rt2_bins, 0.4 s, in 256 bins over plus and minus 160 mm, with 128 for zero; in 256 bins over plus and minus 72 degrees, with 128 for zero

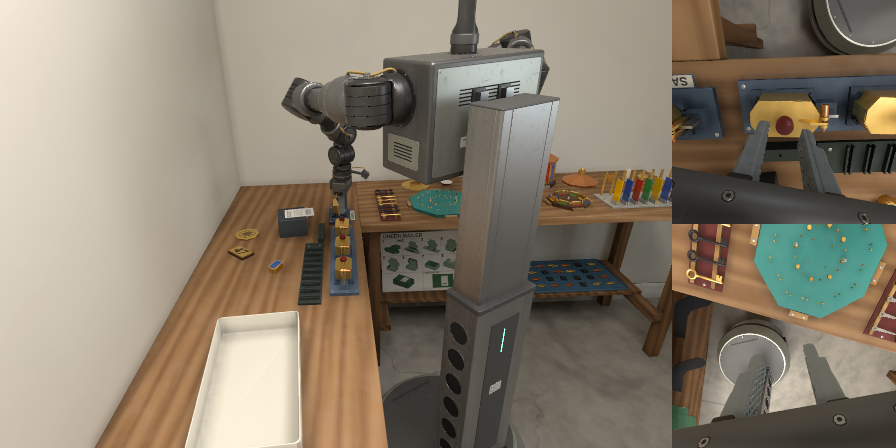R 441 -341 283, 0 0 -100, -1 -100 0, 40. L 525 72 121, 1 0 -100, -71 71 -1, 31. Base. Camera -741 802 762, 79 -43 -43, -50 -87 -4

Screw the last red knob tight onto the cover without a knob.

0 128 128 128 128 128 128 163 117 110 178 128 128 150 117 128 128 128
